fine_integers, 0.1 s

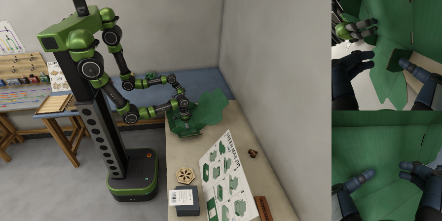R 533 -39 19, 0 49 -87, -18 85 49, 47, tips 0 -32 129, 12 32 131, -12 32 131. L 558 97 79, 38 -80 -46, 31 58 -75, 48, tips 0 33 130, 12 -32 131, -12 -32 131. Base. Camera 499 -1074 992, -7 77 -63, 100 2 -10
53313,-3927,1927,-2734,29781,7869,4652,0,-3173,12921,1152,3184,13050,-1152,3193,13051,55792,9690,7888,1362,23189,-12449,4811,0,3320,12996,1151,-3180,13101,-1151,-3221,13057,0,0,0

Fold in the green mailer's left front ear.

53229,-3915,917,-2760,29758,8150,6362,0,-5366,13417,1151,3191,13041,-1152,3169,13042,55899,10636,7703,1584,22881,-12523,4780,0,3309,12963,1152,-3186,13092,-1152,-3239,13078,-2,-6,1
